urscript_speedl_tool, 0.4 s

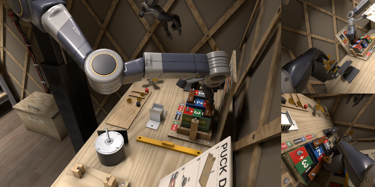R 245 442 575, 31 95 1, -1 0 100, 11, tips 15 28 124, 15 65 125, 6 44 74, -10 40 66, -22 39 59. L 167 313 980, 36 85 -37, -59 52 61, 31, tips 15 -15 125, 15 -78 125, 6 -43 74, -10 -41 66, -22 -39 59. Base. Camera 574, -3 57 82, 100 5 0

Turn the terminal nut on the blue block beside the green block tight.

speedl(in_tool([0.001, 0.001, 0.001, 0.37, 0.00, 1.11]), a=5) # right
rq_move(255) # right
set_thumb([0.003, 0.021, -0.005]) # right
set_index([0.004, -0.018, -0.004]) # right
set_middle([0.000, 0.000, -0.011]) # right
set_ring([0.000, 0.000, -0.010]) # right
set_little([0.003, 0.000, -0.009]) # right
speedl(in_tool([0.000, 0.000, 0.000, 0.00, 0.00, 0.00]), a=5) # left
rq_move(174) # left
set_thumb([0.000, 0.000, 0.000]) # left
set_index([0.000, 0.000, 0.000]) # left
set_middle([0.000, 0.000, 0.000]) # left
set_ring([0.000, 0.000, 0.000]) # left
set_little([0.000, 0.000, 0.000]) # left
set_base([0.000, 0.000, 0.000])
